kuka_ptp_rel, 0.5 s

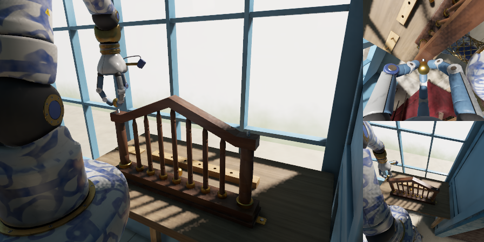R joints -25 16 3 110 -1 54 -159, 421 190 272, -1 0 -100, -99 -13 1, 19, tips 0 -17 146, 16 9 145, -15 9 145. Torso joints 571. Base. Camera -115 -400 473, 79 51 -34, 53 -85 -4

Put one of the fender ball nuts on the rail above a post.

PTP_REL {A1 0.20, A2 1.12, A3 0.05, A4 0.88, A5 -0.12, A6 -2.00, A7 -0.07}
GRIP(4.8)
